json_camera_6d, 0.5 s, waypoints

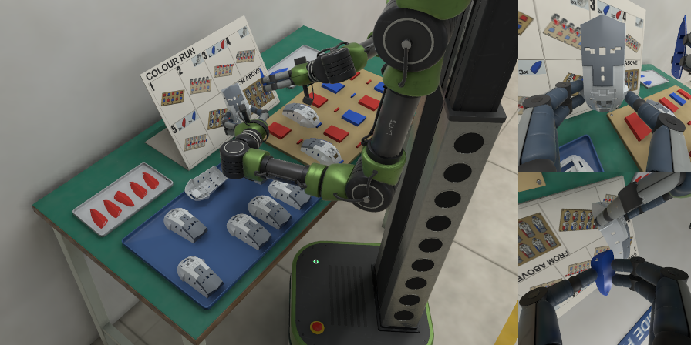R 12 -245 1456, -93 19 32, -27 24 -93, 17, tips 0 -18 129, 12 17 130, -12 16 131. L -48 -163 1472, -25 -48 84, 94 -33 9, 56, tips 0 37 145, 12 -36 147, -12 -36 146. Base. Camera 1050, 0 -71 -70
{"right": {"position": [0.012, -0.245, 1.456], "rotation": [0.251, 0.952, 0.173, -0.270, 0.241, -0.932], "gripper": 0.017, "thumb": [0.000, -0.018, 0.129], "index": [0.012, 0.017, 0.130], "middle": [-0.012, 0.016, 0.131]}, "left": {"position": [-0.048, -0.163, 1.472], "rotation": [-0.236, -0.811, -0.535, 0.939, -0.333, 0.091], "gripper": 0.056, "thumb": [0.000, 0.037, 0.145], "index": [0.012, -0.036, 0.147], "middle": [-0.012, -0.036, 0.146]}, "base": [0.000, 0.000, 0.000]}

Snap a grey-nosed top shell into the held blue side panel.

{"right": {"position": [-0.015, -0.214, 1.447], "rotation": [0.417, 0.814, 0.405, -0.086, 0.479, -0.873], "gripper": 0.014, "thumb": [0.000, -0.017, 0.129], "index": [0.012, 0.015, 0.130], "middle": [-0.012, 0.014, 0.130]}, "left": {"position": [-0.048, -0.163, 1.472], "rotation": [-0.244, -0.809, -0.535, 0.936, -0.340, 0.087], "gripper": 0.041, "thumb": [0.000, 0.028, 0.144], "index": [0.012, -0.028, 0.146], "middle": [-0.012, -0.028, 0.145]}, "base": [0.000, 0.000, 0.000]}
